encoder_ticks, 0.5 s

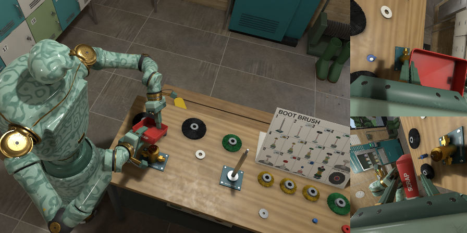R joints 70 33 -42 117 110 -79 -79, 487 -9 1032, 14 86 -49, -8 -48 -87, 62. L joints 68 41 -43 122 102 -99 -87, 518 108 962, 35 -52 -78, -14 -85 50, 2. Torso joints 227. Base. Camera 735 -535 1994, -13 56 -82, 95 31 6
2840,2426,1573,3385,3297,1153,1145,62,2826,2518,1558,3431,3204,916,1055,2,227,0,0,2048

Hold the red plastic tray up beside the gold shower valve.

2835,2411,1564,3380,3274,1159,1146,62,2825,2518,1559,3431,3205,918,1054,0,227,0,0,2048
